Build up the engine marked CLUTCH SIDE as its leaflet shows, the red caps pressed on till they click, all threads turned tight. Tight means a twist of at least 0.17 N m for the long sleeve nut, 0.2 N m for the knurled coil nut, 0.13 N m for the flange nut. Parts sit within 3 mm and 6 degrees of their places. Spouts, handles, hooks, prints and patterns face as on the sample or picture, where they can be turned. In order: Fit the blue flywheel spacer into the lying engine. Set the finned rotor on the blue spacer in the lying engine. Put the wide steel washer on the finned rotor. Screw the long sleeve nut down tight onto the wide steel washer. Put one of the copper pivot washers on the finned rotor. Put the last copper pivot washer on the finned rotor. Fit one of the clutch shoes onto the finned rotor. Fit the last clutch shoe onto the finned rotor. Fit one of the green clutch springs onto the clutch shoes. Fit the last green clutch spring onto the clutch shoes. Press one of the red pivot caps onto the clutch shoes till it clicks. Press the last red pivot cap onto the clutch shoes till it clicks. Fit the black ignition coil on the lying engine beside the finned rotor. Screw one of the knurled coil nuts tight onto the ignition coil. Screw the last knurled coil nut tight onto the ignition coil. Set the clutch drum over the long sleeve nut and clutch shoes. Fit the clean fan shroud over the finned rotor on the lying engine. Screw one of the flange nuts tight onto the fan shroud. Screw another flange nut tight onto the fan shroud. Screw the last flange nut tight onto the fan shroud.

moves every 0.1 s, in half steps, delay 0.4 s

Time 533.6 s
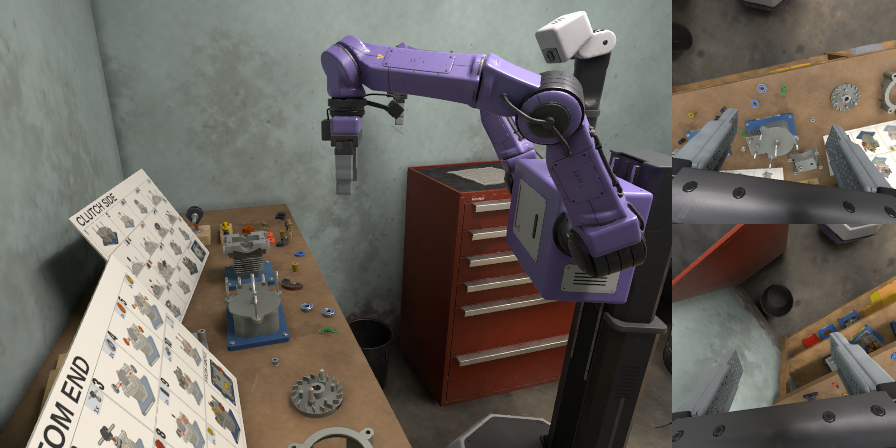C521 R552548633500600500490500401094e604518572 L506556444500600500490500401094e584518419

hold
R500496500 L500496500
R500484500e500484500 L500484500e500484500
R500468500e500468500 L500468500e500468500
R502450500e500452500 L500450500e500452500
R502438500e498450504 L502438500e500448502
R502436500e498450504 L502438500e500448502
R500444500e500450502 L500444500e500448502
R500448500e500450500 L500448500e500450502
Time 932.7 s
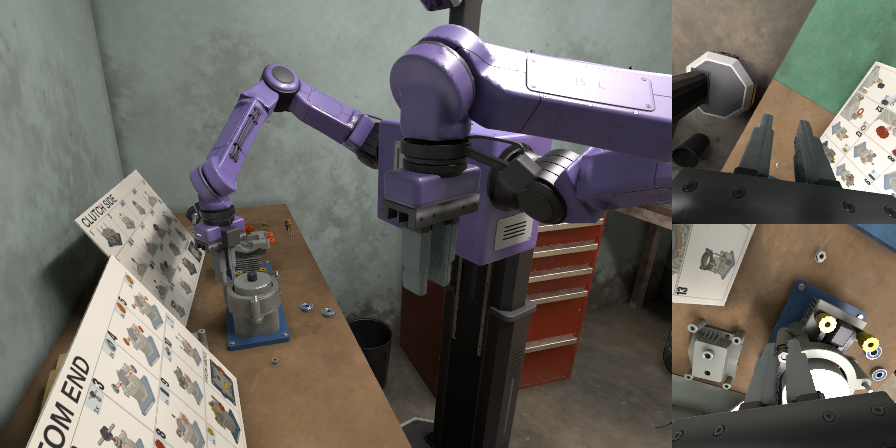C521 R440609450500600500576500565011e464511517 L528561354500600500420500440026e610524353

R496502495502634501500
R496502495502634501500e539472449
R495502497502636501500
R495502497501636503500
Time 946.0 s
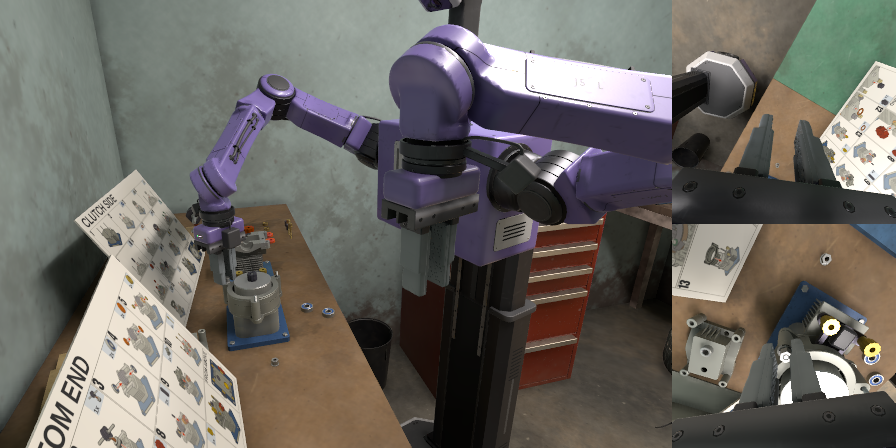C521 R439609449500600500539500592017e458521524 L528561354500600500420500440026e610524353

R501500498498372499500e489538514
R500500500500372500500
R500500500500372500500
R499500502500372500500e494530510
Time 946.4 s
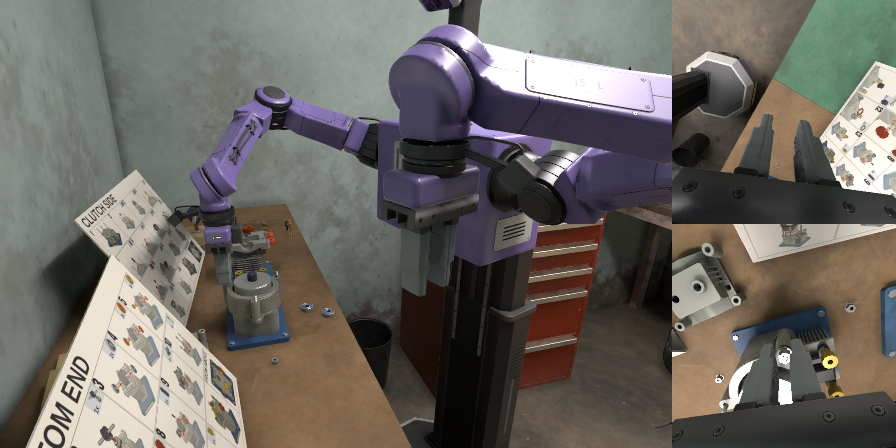C521 R439609449500600500463500593017e456527527 L528561354500600500420500440026e610524353

R502500501500380500500
R500500500500416500500
R500500500500458500500
hold
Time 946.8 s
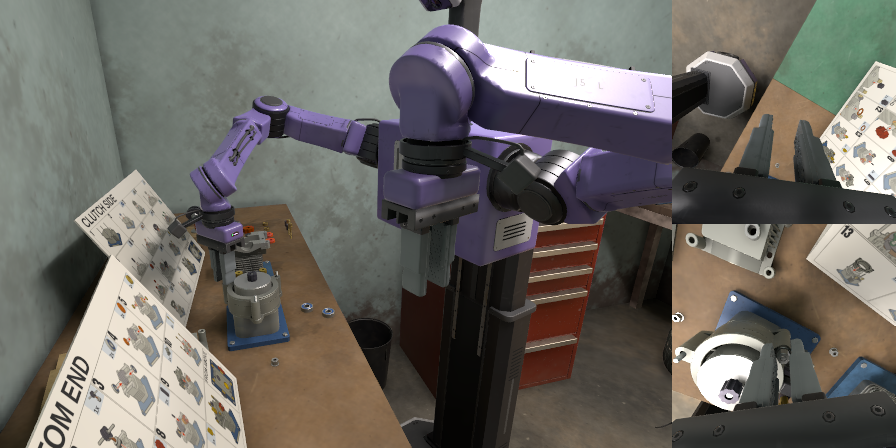C521 R439609449500600500408500539017e454533529 L528561354500600500420500440026e610524353

hold
R499500502500500500500
R499500502500500500482
hold
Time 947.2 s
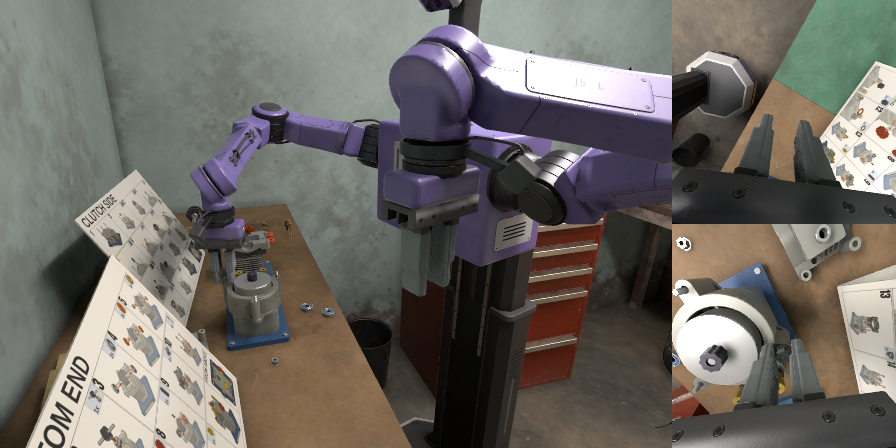C521 R439609449500600500400500494018e454535529 L528561354500600500420500440026e610524353

R500500500
hold
hold
hold
R496500500500544500500e501494498
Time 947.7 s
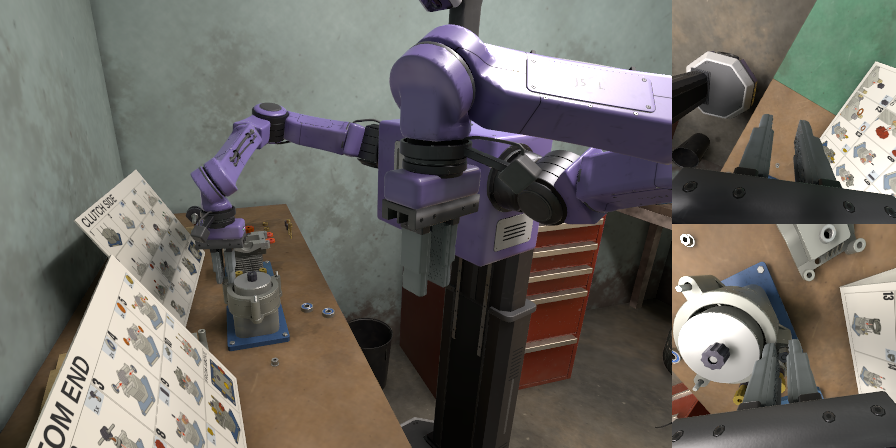C521 R440609449500600500400500493013e454535529 L528561354500600500420500440026e610524353

R496500500500588500500
R496500500500620500500
R497500501500628500500e506472490
R497500501502630501500
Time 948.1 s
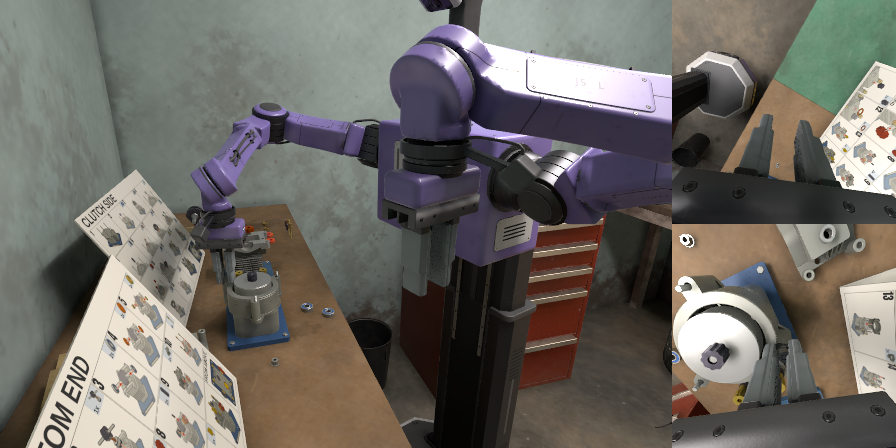C521 R440609449500600500400500494013e454535529 L528561354500600500420500440026e610524353

R497500501502630501500
R497500501502630501500e509468486
R498500499502630501500
R498500499502630501500
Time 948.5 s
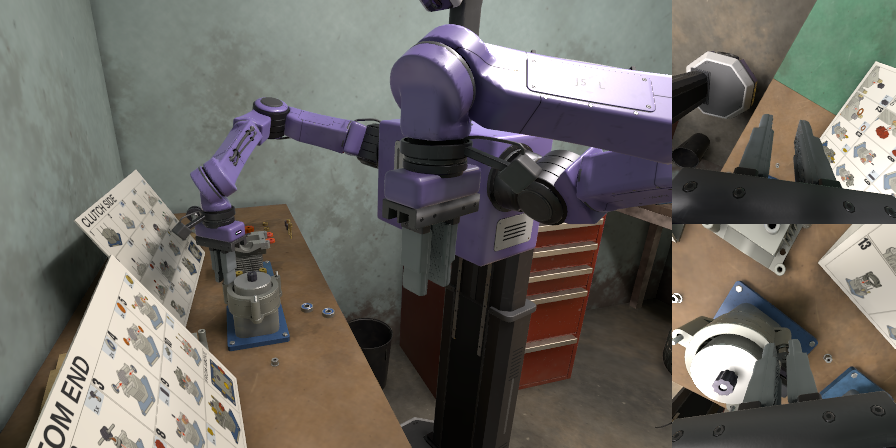C521 R440609449501600500419501559013e455530528 L528561354500600500420500440026e610524353

R498500499502628501500
R498500499502628501500e516464479
R498500499502628501500
R498500499500628500500
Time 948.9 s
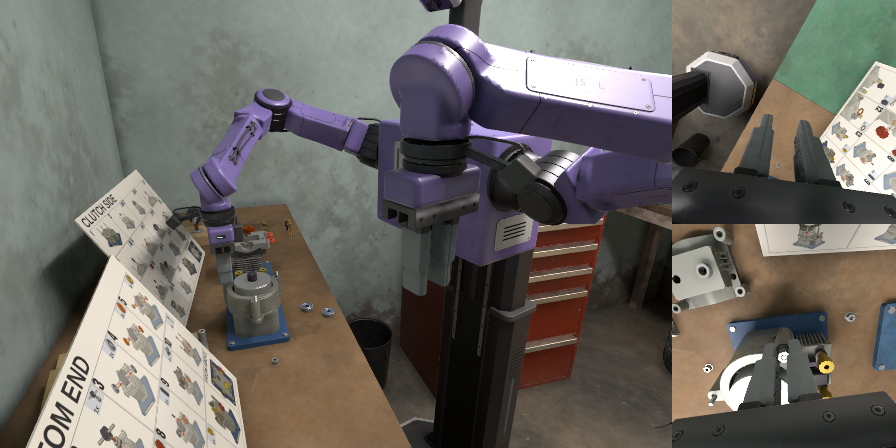C521 R440609449501600500485500599013e457524525 L528561354500600500420500440026e610524353

R498500496500628500500
R498500496500628500500e522460469
R498500496502630501500
R498500496502630501500e526462467
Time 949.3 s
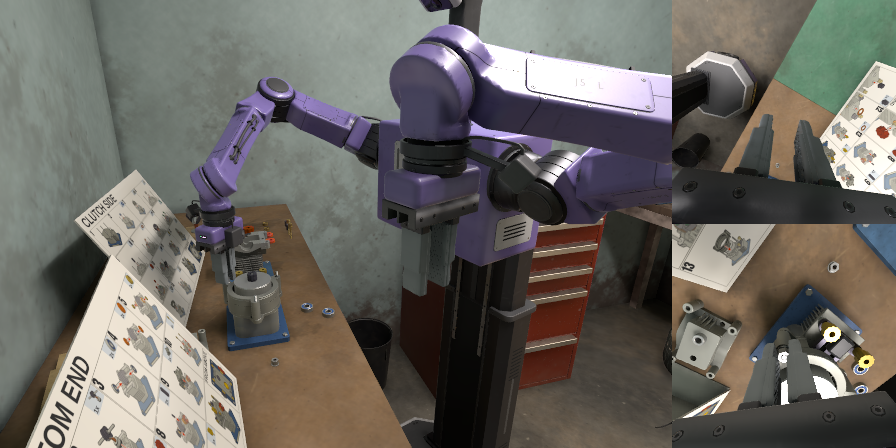C521 R440609449500600500559500581013e460518522 L528561354500600500420500441026e609524353

R498500496502630501500
R496500495499628502500
R495500497499628502500
R495500497499628502500e535468456
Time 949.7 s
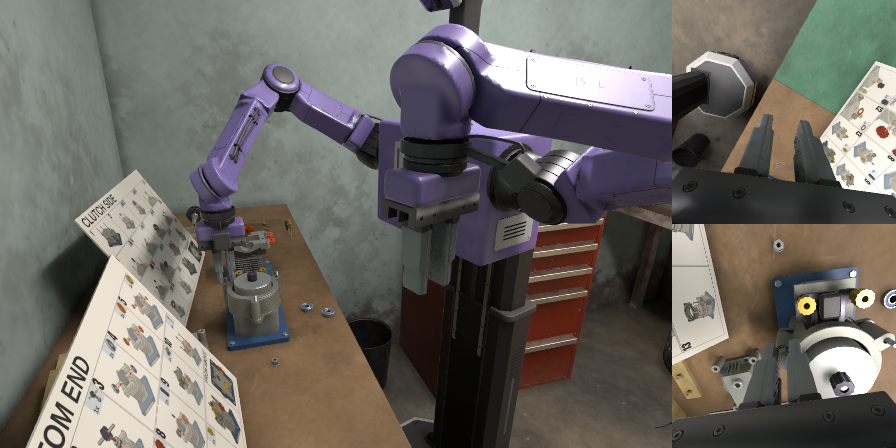C521 R440609450501600500597499525013e463512518 L528561354500600500420500440026e610524353

R495500497502628501500
R495500497502628501500
R495500497501630503500e540476452
R495500497501630503500
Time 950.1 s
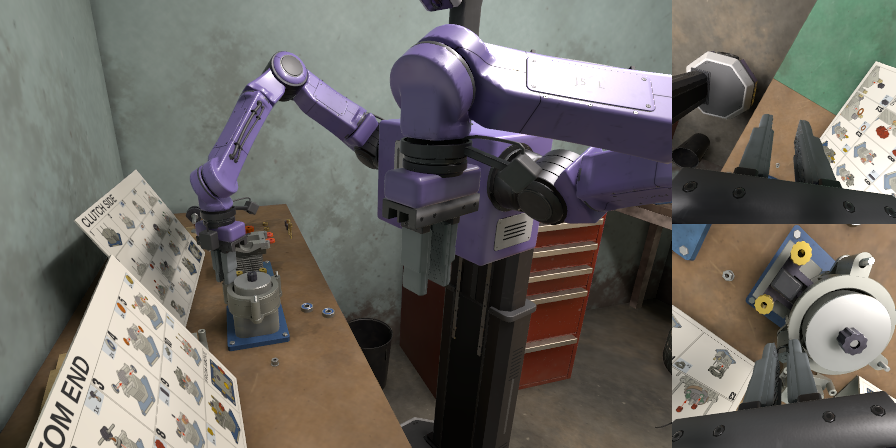C521 R440609449501600500586499449013e468506511 L528561354500600500420500440026e610524353

R494500498501630503500
R494500498501628503500
R494500498501628503500
R494500498501628503500
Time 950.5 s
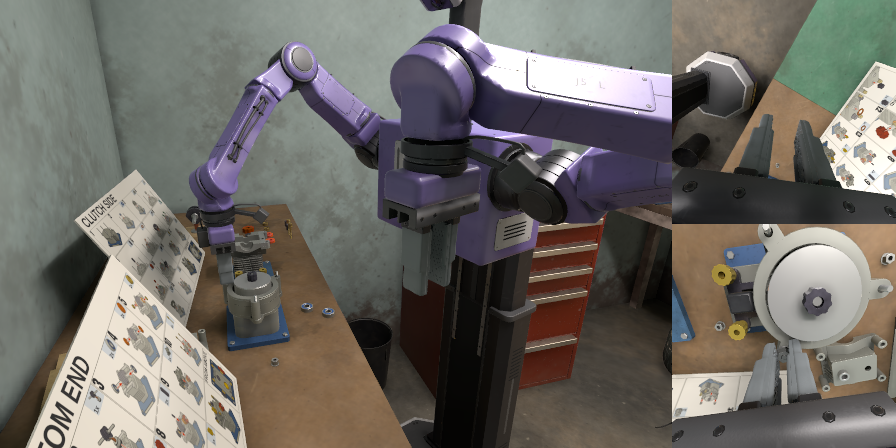C521 R440609449501600500525500403013e475501503 L528561354500600500420500440026e610524353

R494500498502628501500
R494500498502628501500e538500455
R496500500502622501500
R496500500501586503500
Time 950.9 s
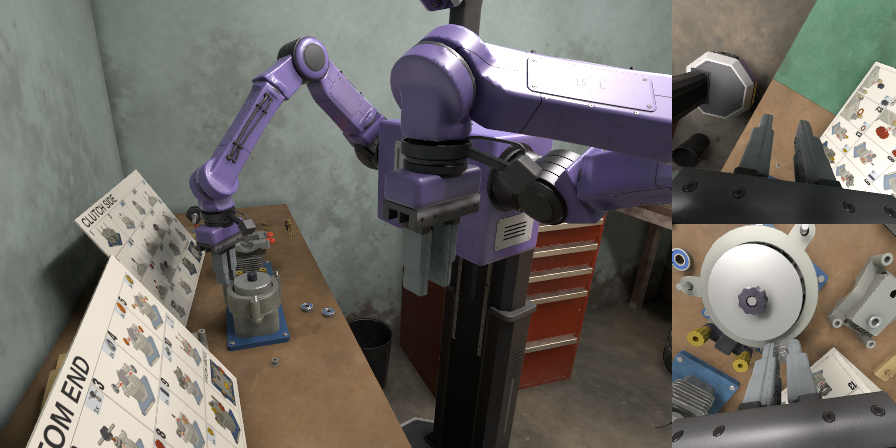C521 R440610449501600500441500420013e484498492 L528561354500600500420500440026e610524353

hold
hold
hold
hold
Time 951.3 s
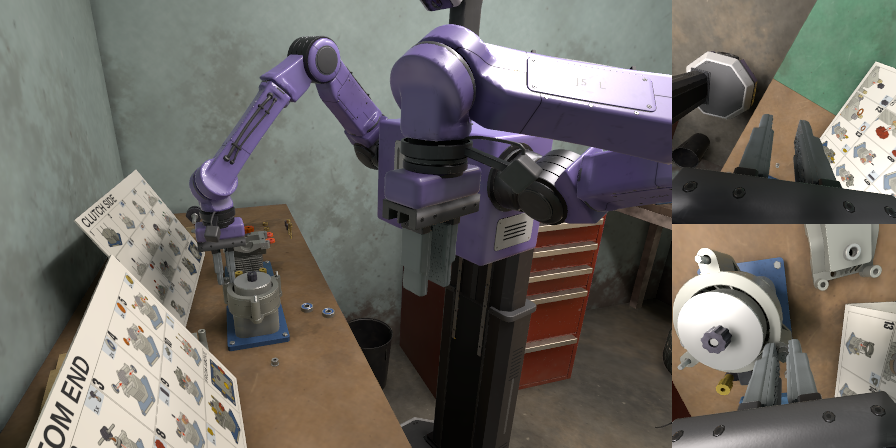C521 R440610449501600500402501483013e490498486 L528561354500600500420500440026e610524353

R496500500500500500510
R496500500500500500505
hold
hold
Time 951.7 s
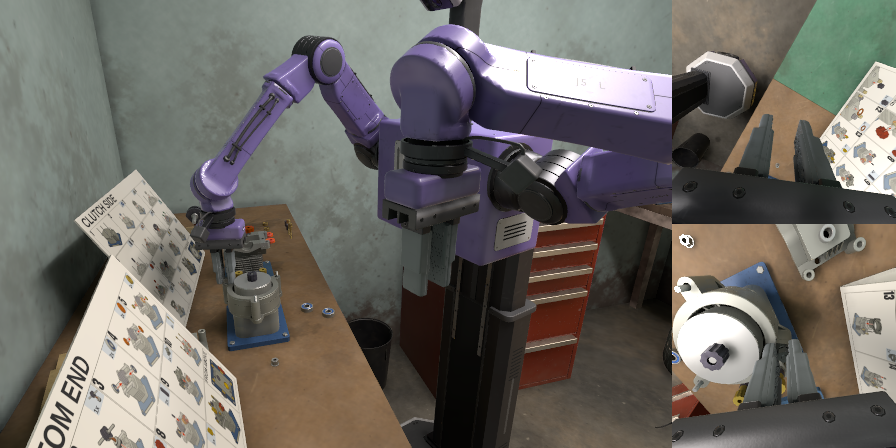C521 R440610449501600500400501494013e490498485 L528561354500600500420500440026e610524353

R500500500499474502500
R500500500499434502500
R499500502500396500500
R499502502500378500500
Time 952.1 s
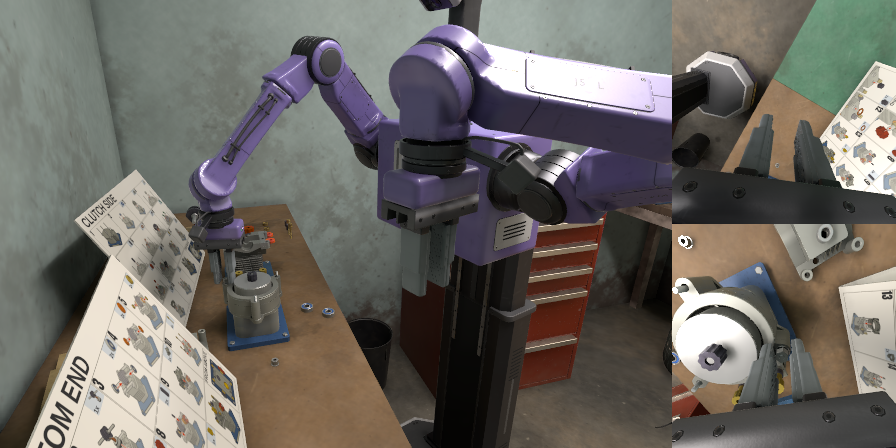C521 R439609449501600500400501494018e490498485 L528561354500600500420500440026e610524353

R499502502500372500500e459504547
R499500502500372500500
R500500500500372500500
R500500500500372500500
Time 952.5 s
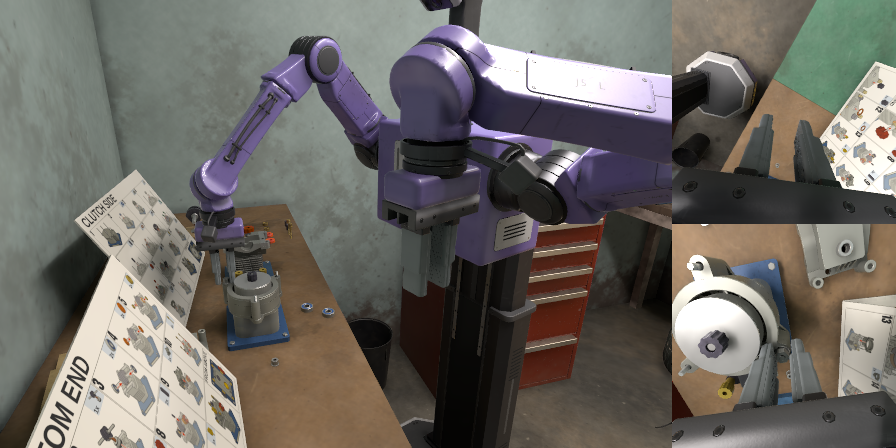C521 R440609449500600500411500454018e486498489 L528561354500600500420500440026e610524353

R501500498500372500500
R500500500500372500500e456520551
R500498500500372500500
R500500500500372500500
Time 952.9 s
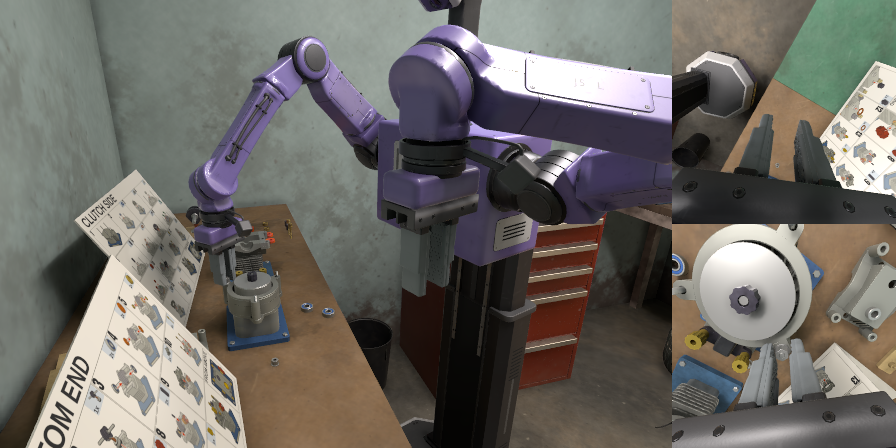C521 R439610449500600500460500408018e481499496 L527561354500600500420500440026e610524353

R500500500500372500500
R502500501500372500500
R500500500500372500500e461536547
R500500500500372500500
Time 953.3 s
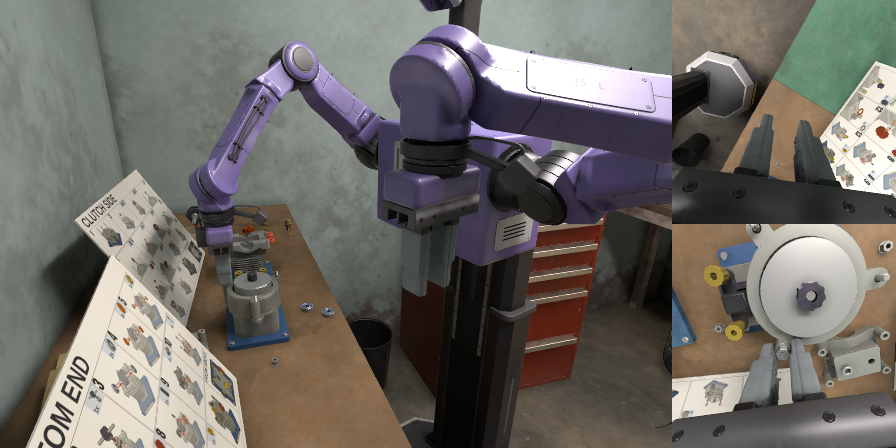C521 R439610449500600500546500411018e472503506 L528561354500600500420500440026e610524353

R499500502500374500500
R499500502500374500500
R500500500500372500500e473542535
R500500500500372500500
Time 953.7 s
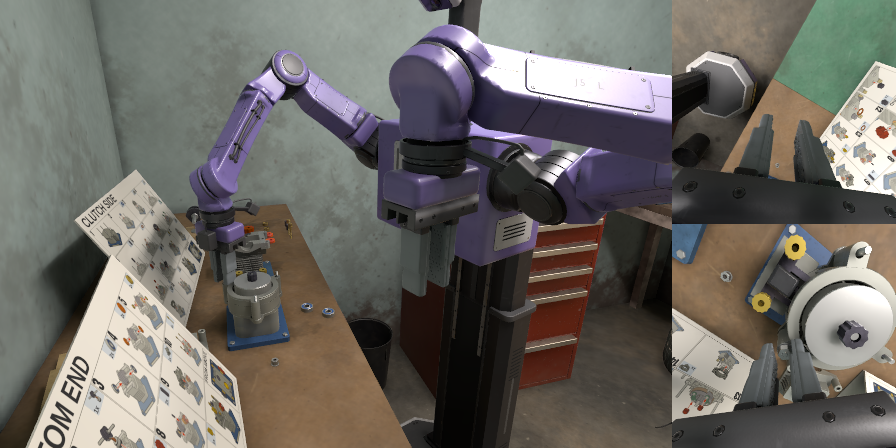C521 R440610449500600500592500461018e467507512 L528561354500600500420500440026e610524353

R500500500500372500500
R499500502500372500500e480542525
R500500500500372500500
R500500500500372500500
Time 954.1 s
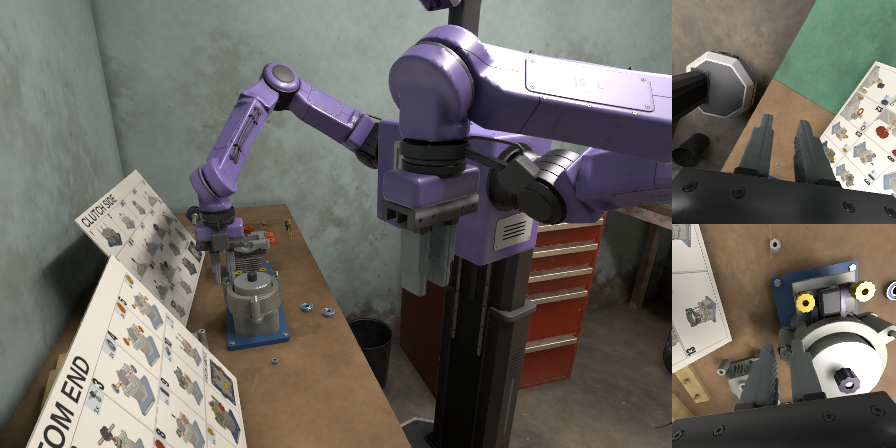C521 R439610449500600500593500537018e462513519 L528561354500600500420500440026e610524353

R500500500500372500500
R500500500500372500500e486540519
R500500500500372500500
R500500500500372500500
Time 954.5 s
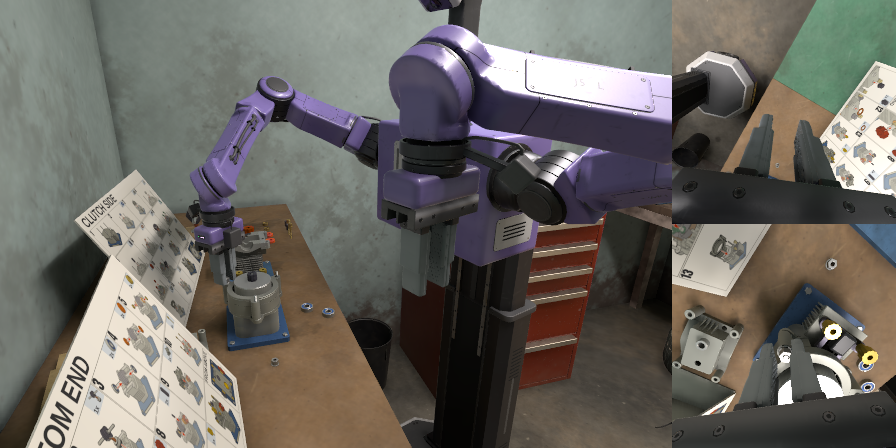C521 R439610449500600500539500592018e458521524 L528561354500600500420500440026e610524353

R500500500500372500500
R502502501500372500500e491536514
R500500500498372499500
R500500500498372499500
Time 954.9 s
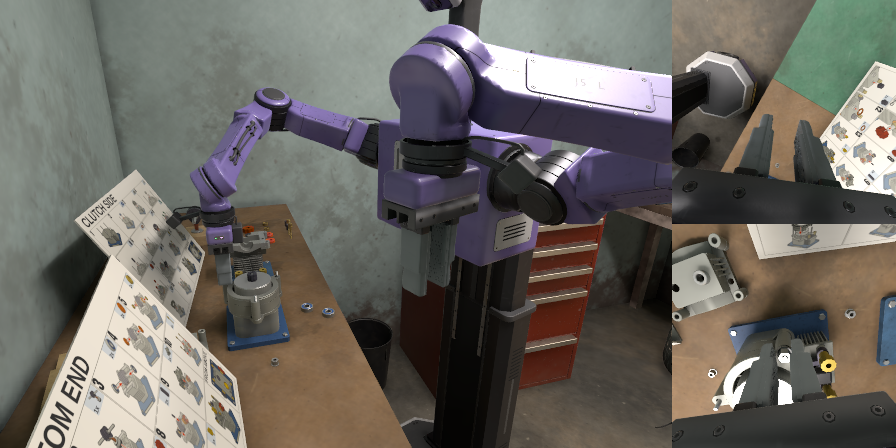C521 R439609449500600500454500589018e455529527 L528561354500600500420500440026e610524353

R500500500500396500500
R500500500500436500500
hold
hold
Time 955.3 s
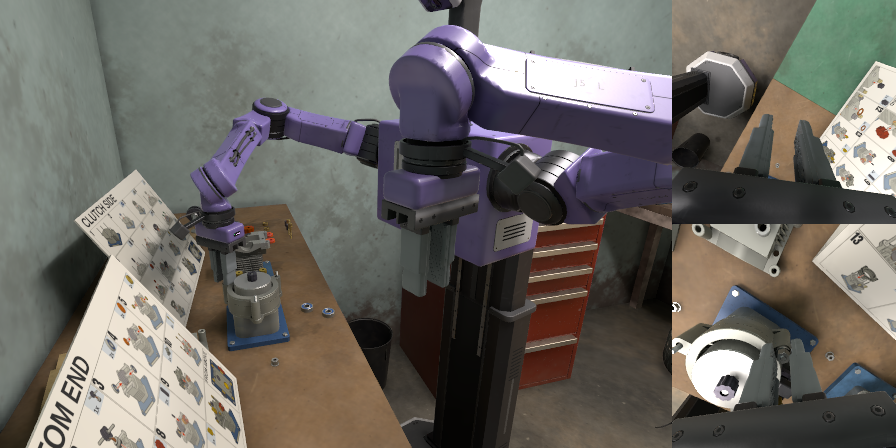C521 R439610449500600500408500540018e454533529 L528561354500600500420500440026e610524353

hold
hold
R500500500500502500482
hold
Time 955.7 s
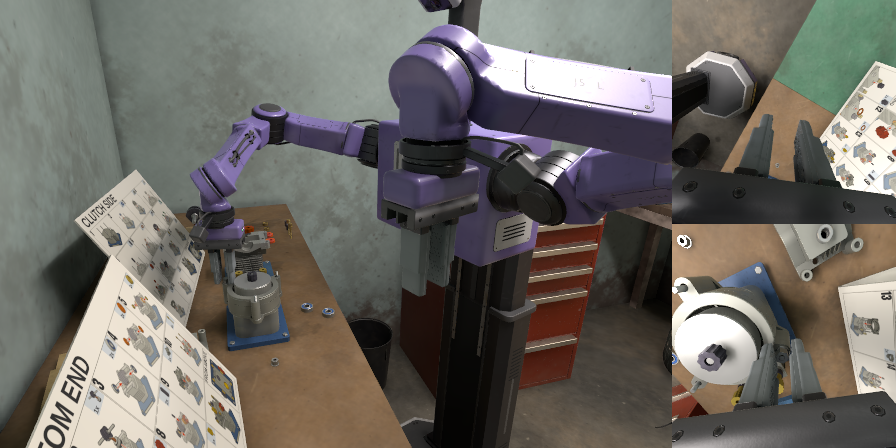C521 R439610449500600500400500493018e454536530 L528561354500600500420500440026e610524353

hold
hold
hold
hold
R496500502502546501500e501494498
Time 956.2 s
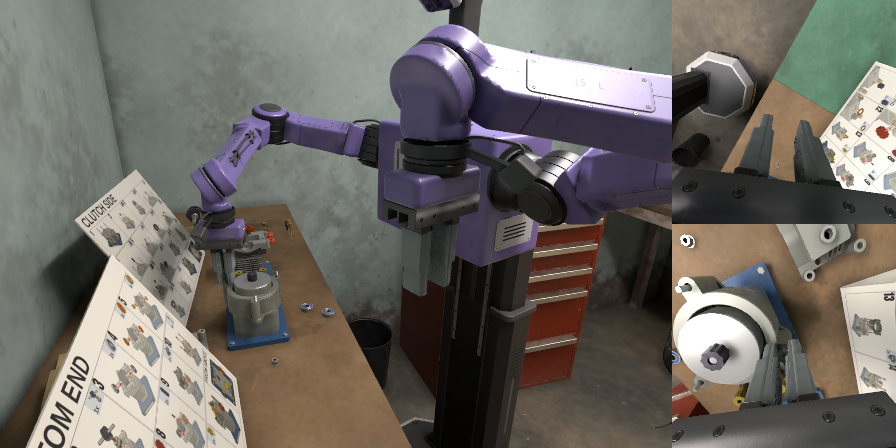C521 R440610449501600500400501494011e454536529 L528561354500600500420500440026e610524353

R496500502502592501500
R496500502502626501500
R497500501502634501500e506468490
R497500501502636501500
R497500501502638501500
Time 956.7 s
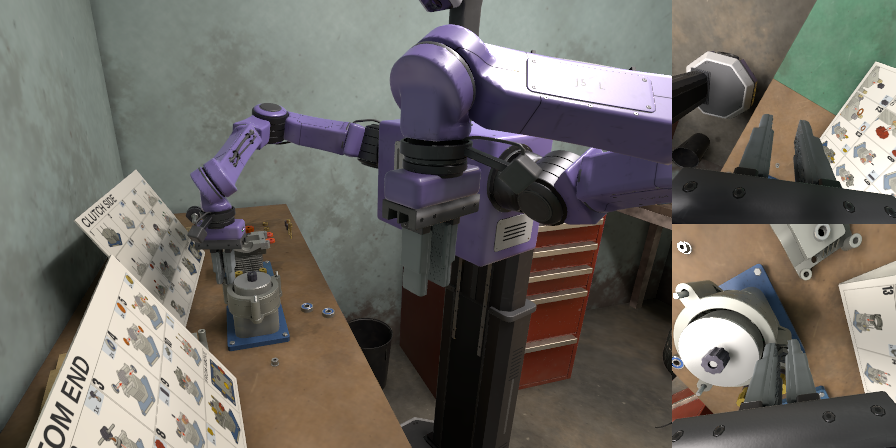C521 R440610449501600500401501516011e454535529 L528561354500600500420500440026e610524353

R497500501502636501500e511464486
R498500499502636501500
R498500499502636501500
R498500499502636501500e514462481
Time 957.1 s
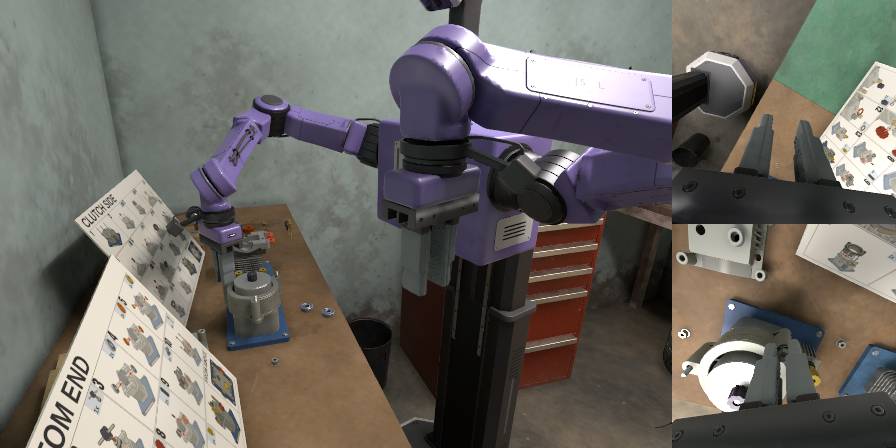C521 R440610449501600500436500577011e455531528 L528561354500600500420500440026e610524353

R498500499500636500500
R499500497500636500500
R499500497500636500500
R499500497502634501500e522458469
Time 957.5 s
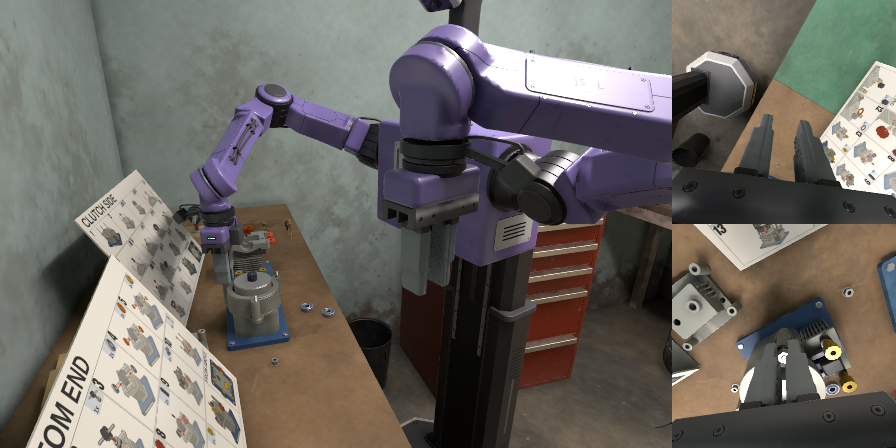C521 R440610449500600500524500597011e458522524 L528561354500600500420500441026e609524353

R498500496502634501500
R498500496502636501500
R498500496500636500500
R496500495500636500500e533462459
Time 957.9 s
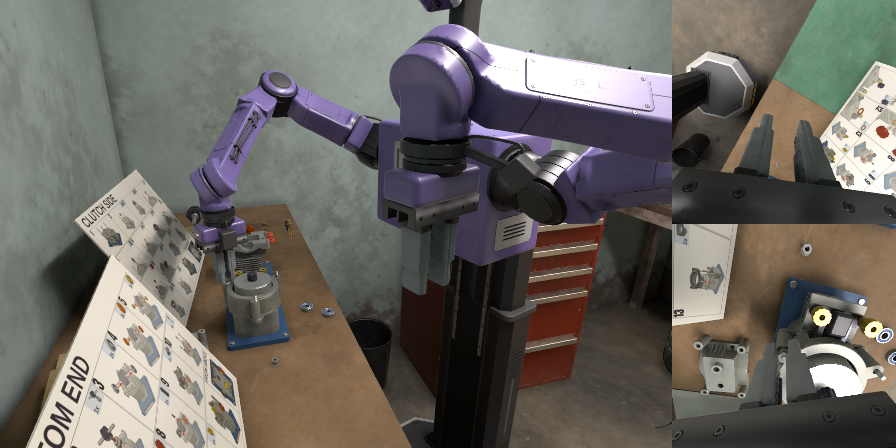C521 R440610450500600500588500548011e461515520 L528561354500600500420500440026e610524353

R496500495500636500500
R496500495501636503500
R495500497501636503500e540468452
R493500496501636503500
